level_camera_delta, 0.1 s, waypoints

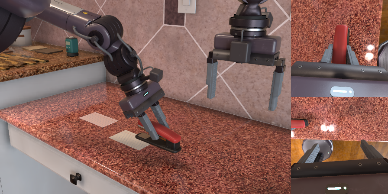R 187 192 576, 0 100 0, 83 0 -55, 110. L 38 338 739, 47 88 -7, -65 29 -70, 33. Camera 429, 0 32 95, 100 -1 0

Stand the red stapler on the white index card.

R500500500500500500500 L462497567500500500490
